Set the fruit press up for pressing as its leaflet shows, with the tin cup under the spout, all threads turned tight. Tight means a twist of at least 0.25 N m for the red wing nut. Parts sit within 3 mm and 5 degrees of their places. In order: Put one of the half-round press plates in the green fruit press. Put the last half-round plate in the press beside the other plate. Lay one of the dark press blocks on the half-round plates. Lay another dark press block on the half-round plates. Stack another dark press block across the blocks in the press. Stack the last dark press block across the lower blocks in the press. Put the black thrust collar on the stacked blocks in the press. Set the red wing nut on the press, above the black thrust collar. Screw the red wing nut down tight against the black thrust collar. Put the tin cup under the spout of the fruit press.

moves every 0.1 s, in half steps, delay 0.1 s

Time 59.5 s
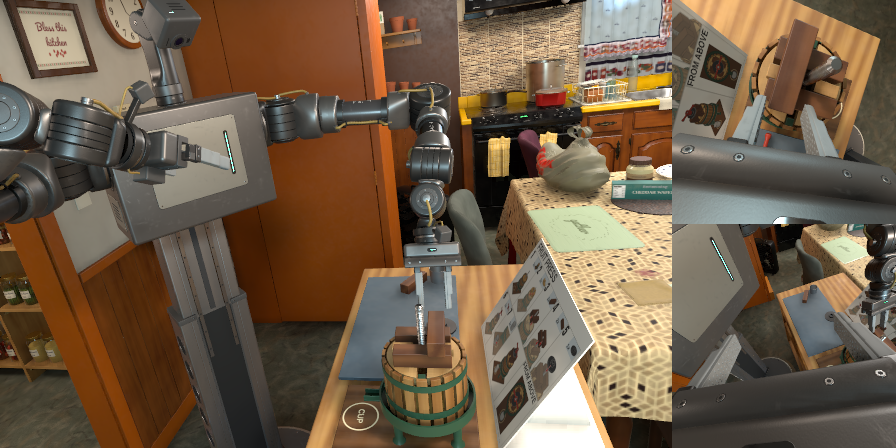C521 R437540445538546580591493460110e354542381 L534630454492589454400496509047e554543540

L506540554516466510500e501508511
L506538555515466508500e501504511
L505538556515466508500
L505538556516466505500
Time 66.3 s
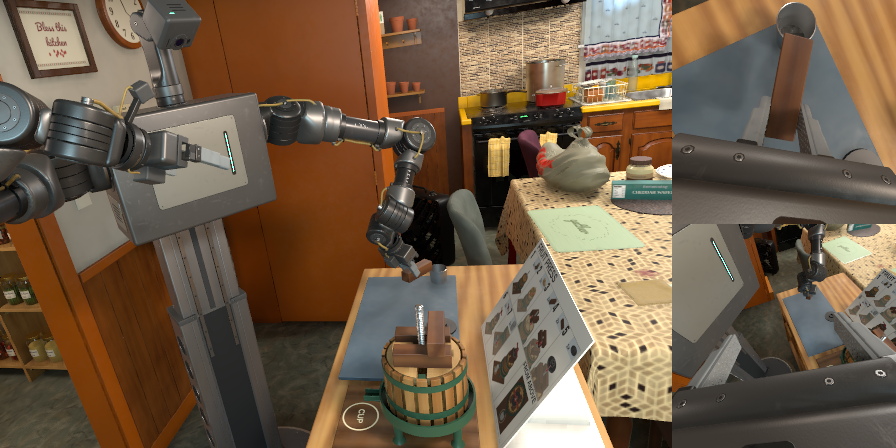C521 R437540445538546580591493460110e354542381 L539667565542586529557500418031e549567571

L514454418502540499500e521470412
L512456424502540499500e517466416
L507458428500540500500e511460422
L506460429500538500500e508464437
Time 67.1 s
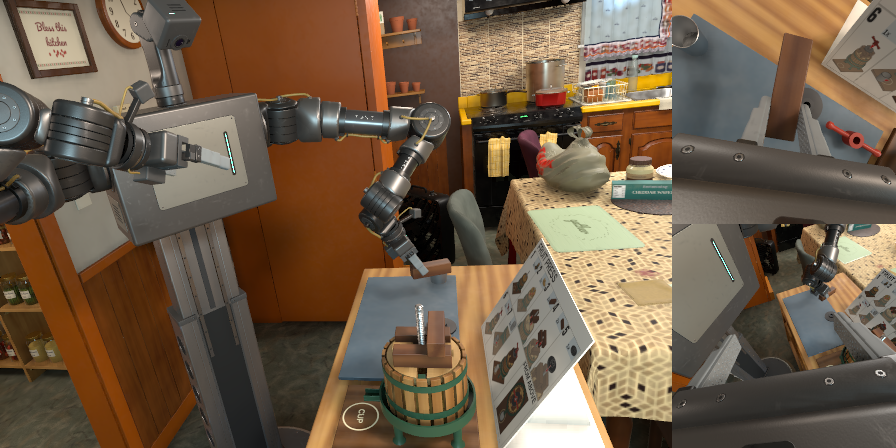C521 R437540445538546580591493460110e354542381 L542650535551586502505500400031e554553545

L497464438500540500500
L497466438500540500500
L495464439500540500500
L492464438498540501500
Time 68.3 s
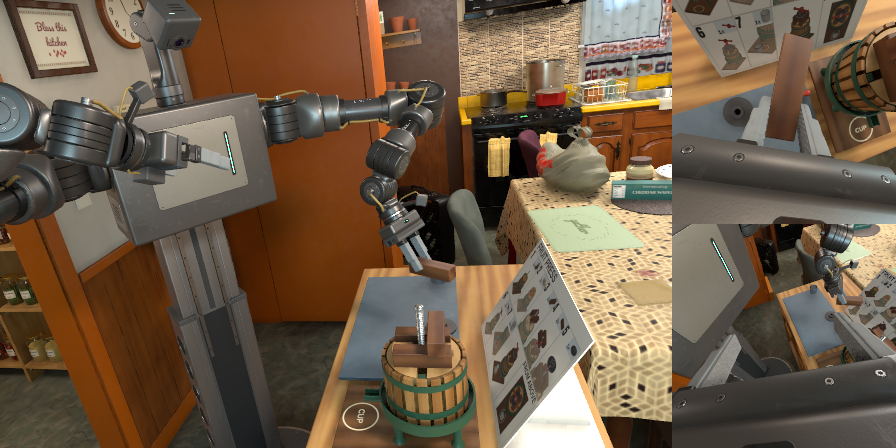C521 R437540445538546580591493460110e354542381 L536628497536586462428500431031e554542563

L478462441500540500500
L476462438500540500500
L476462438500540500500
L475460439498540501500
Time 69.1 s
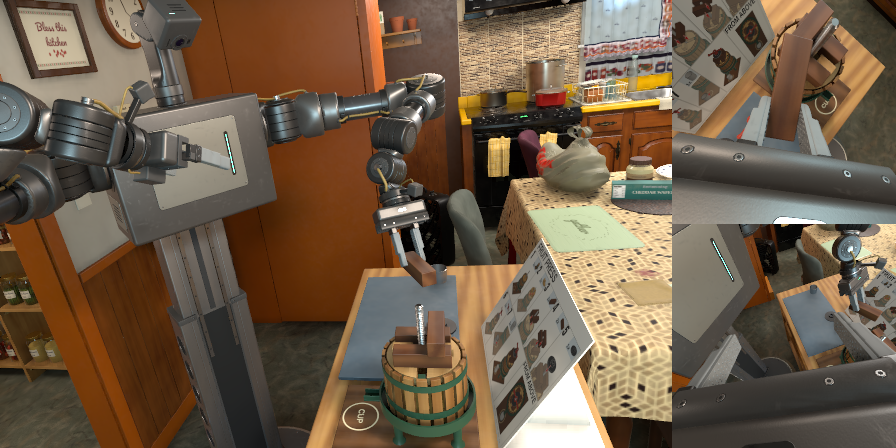C521 R437540445538546580591493460110e354542381 L526613472510585449402500481031e555536554

L459476427498540501500
L459498427500538500500
L461536435500534500500
L467568441500528500500
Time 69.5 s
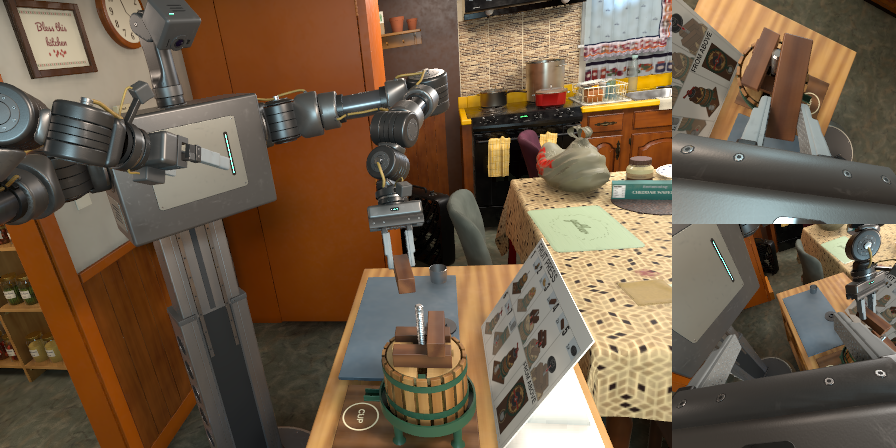C521 R437540445538546580591493460110e354542381 L518610457495585448400500509031e554536541

L480582458498520501500
L495578473498512501500
L507562487e497534490
L515542494e499520498
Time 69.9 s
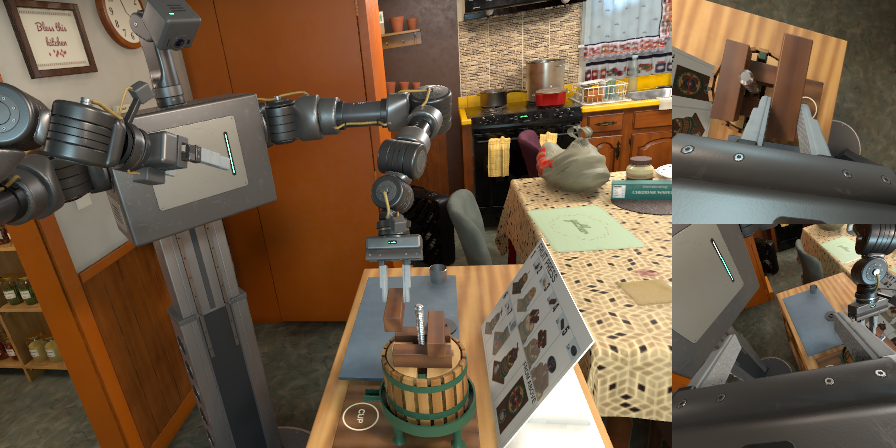C521 R437540445538546580591493460110e354542381 L515625449488585449402499522031e553546535

L512518498
L505506502
hold
hold
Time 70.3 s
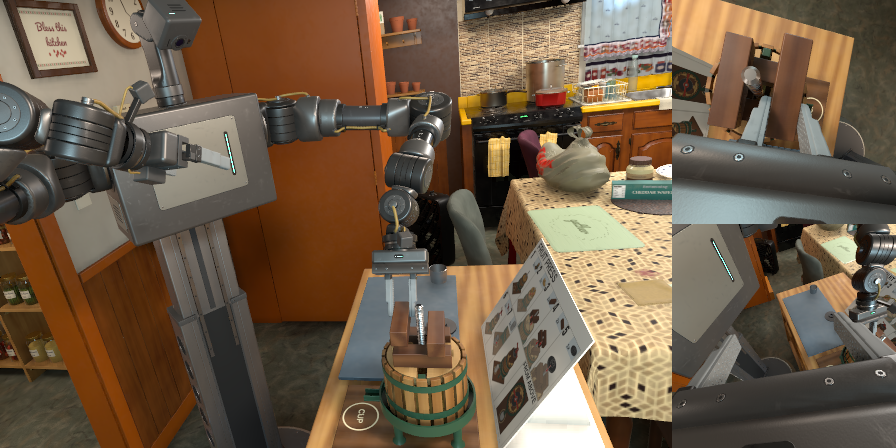C521 R437540445538546580591493460110e354542381 L517629448488585449402500522031e553547535

hold
L506506499
L512514498502502499500
L511522499
L506522499
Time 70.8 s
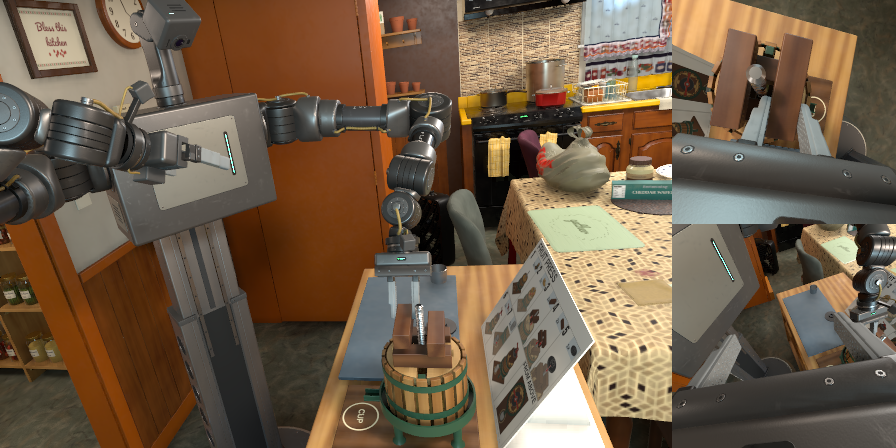C521 R437540445538546580591493460110e354542381 L518632448488586450403500522031e553549534

L503518501
L500514500
hold
hold
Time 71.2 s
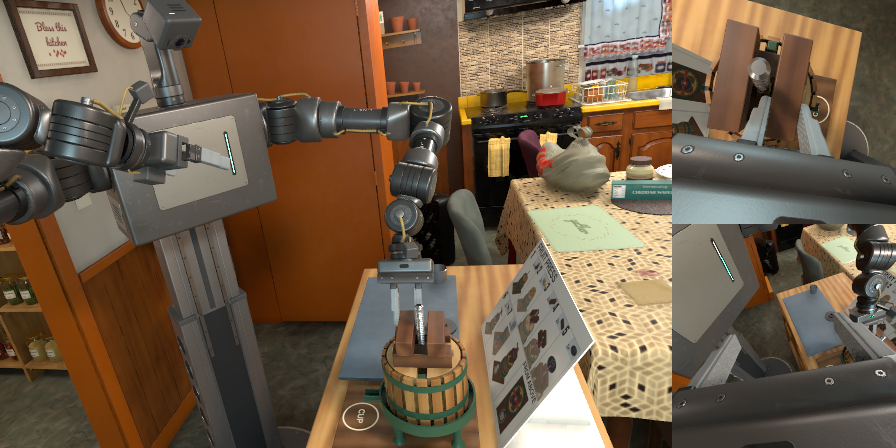C521 R437540445538546580591493460110e354542381 L519635448488586450403500522031e552551534

hold
L500500500500500500511
hold
hold
hold
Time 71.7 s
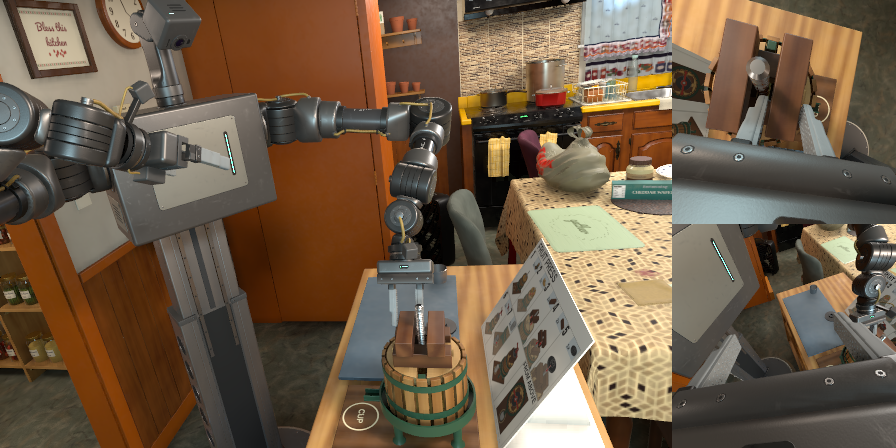C521 R437540445538546580591493460110e354542381 L519635448488586450403500522042e552551534

L502490504
L503472510500498500500
L508462528500494500518
L514464552500488500500
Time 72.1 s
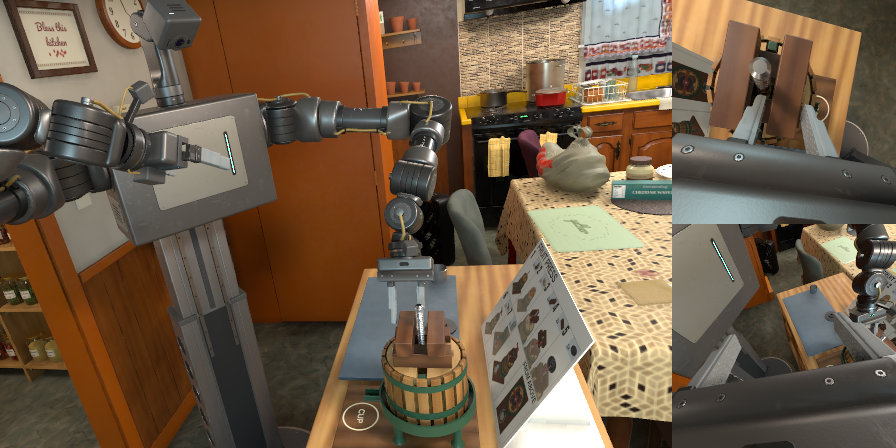C521 R437540445538546580591493460110e354542381 L519632449489586450402500521049e553548537

L525484573500480500500
L530512588500470500500
L534534595500464500500
L533540593498462501500e495516584
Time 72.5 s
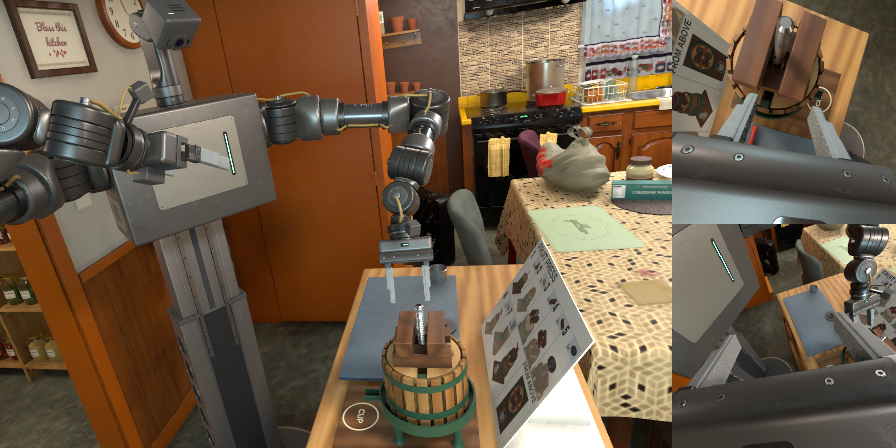C521 R437540445538546580591493460110e354542381 L523629462496586449400500508060e555547549

L533542589500462500500
L531544585500462500500
L529546582499462498500
L528546580499462498500
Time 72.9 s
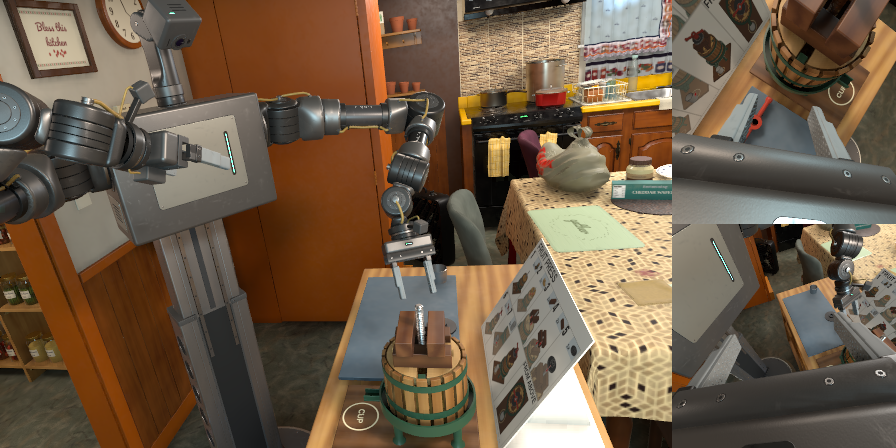C521 R437540445538546580591493460110e354542381 L531639483511585449403500478060e553552570

L529550582500460500500
L529554582500460500500
L531560585500462500500
L530562588499464498500
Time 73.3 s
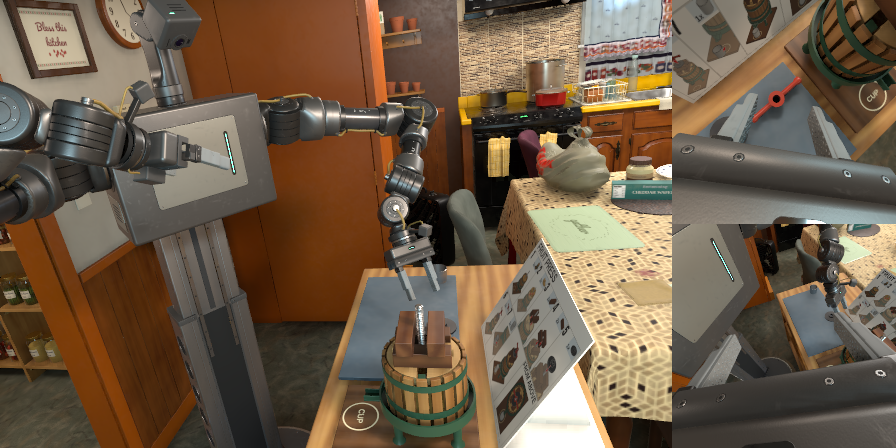C521 R437540445538546580591493460110e354542381 L536648497524585453411500454060e550556579

L530566588499464498500
L530568588499466498500
L527568576500472500500
L523564560500478500500e495524498
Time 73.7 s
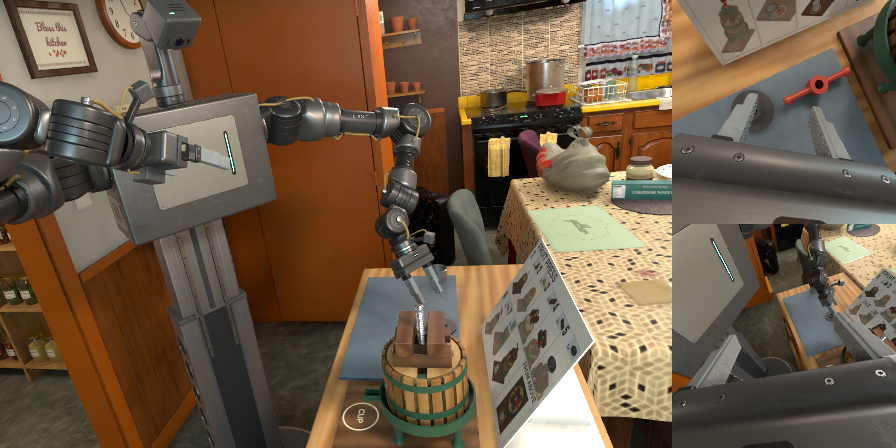C521 R437540445538546580591493460110e354542381 L543664518536585462427500431060e546561588

L517556536500486500500
L514544518
L508530507500498500500
hold
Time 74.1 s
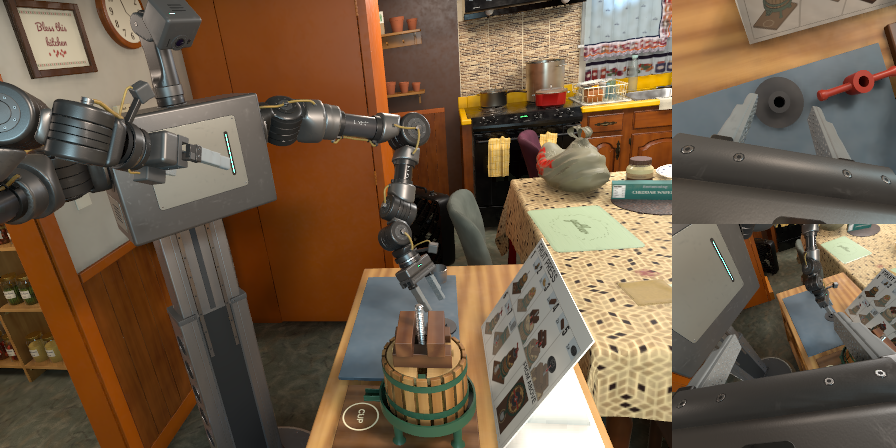C521 R437540445538546580591493460110e354542381 L547674525539585465433500426060e545566585

L500502500
hold
hold
L503516494
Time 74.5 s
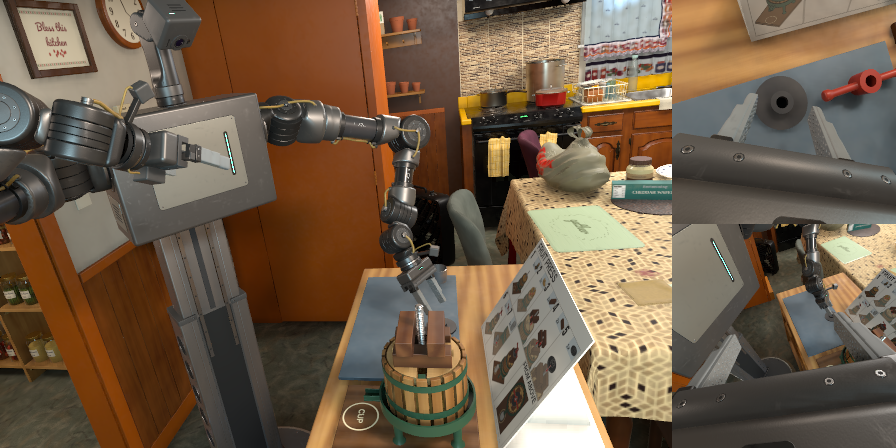C521 R437540445538546580591493460110e354542381 L547675525539585465433500425060e545566585

L508532489
L511546487
L512548489499500498486
L510542493
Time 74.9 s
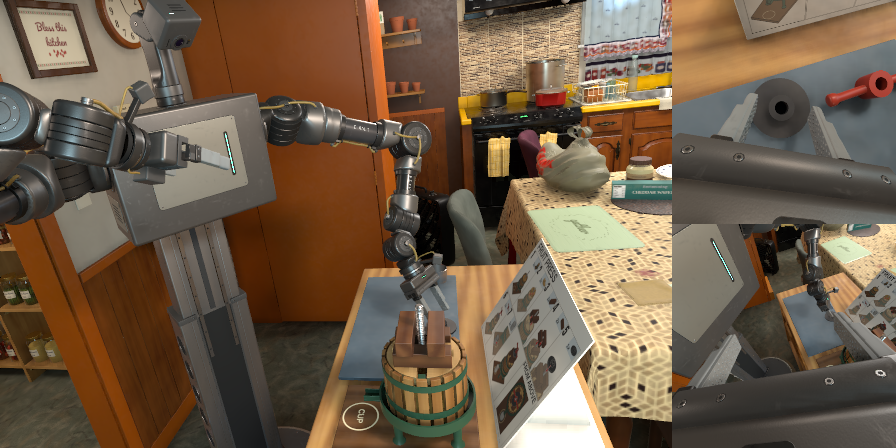C521 R437540445538546580591493460110e354542381 L549682523539585465433500425060e545570581

L506528495
L503514496
hold
hold
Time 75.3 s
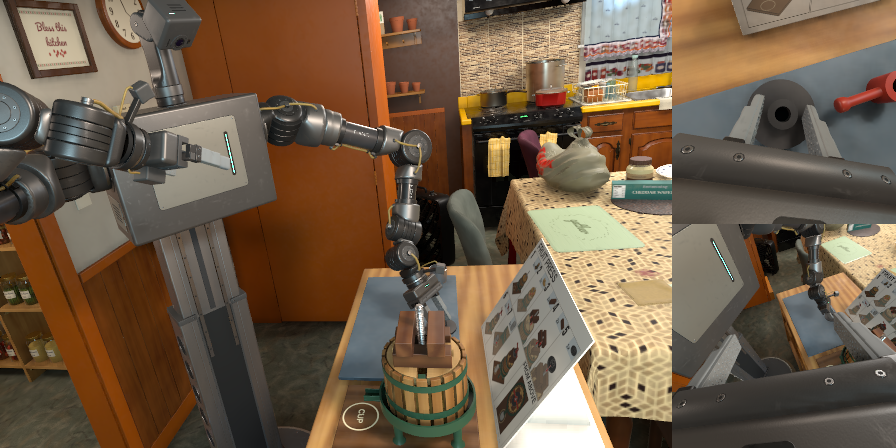C521 R437540445538546580591493460110e354542381 L550688522540585465433500425046e544575578

L498498501500500500460
L500500500500500500460
L500500500500500500466
hold
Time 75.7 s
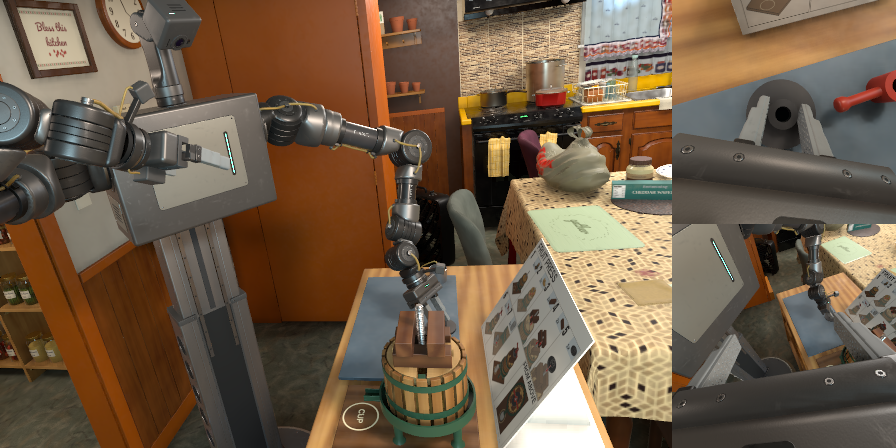C521 R437540445538546580591493460110e354542381 L550687522540585465433500425034e544575578

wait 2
L498480501
L498460501
L499438489500502500500
L500422475500504500500
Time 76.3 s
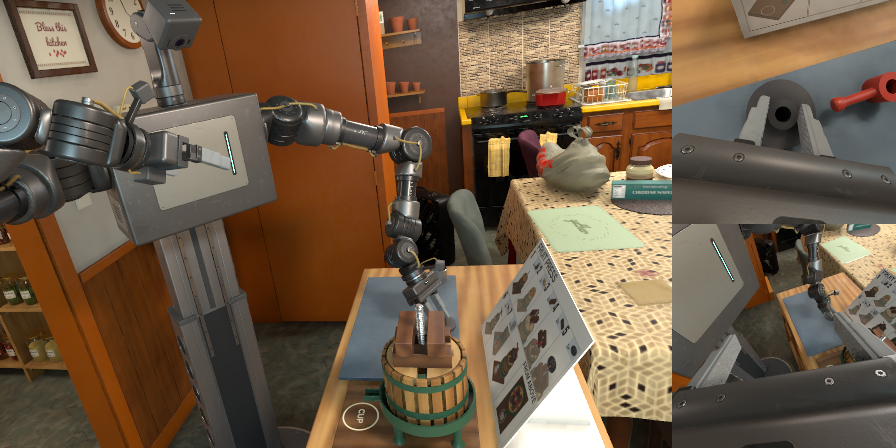C521 R437540445538546580591494460110e354542381 L550683522540585465433500425034e545570581

L506414452500508500500e514448506
L510416434500512500500
L513418421500516500500
L510420420500518500500
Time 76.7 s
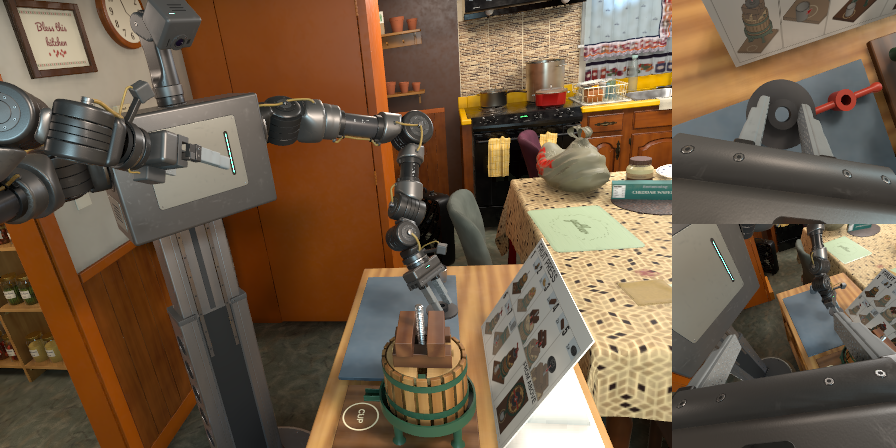C521 R437540445538546580591493460110e354542381 L551668513538585463429500429034e548563581

L506420420500520500500
L500420419500520500500
L496422419500520500500
L492422416500522500500e517468450
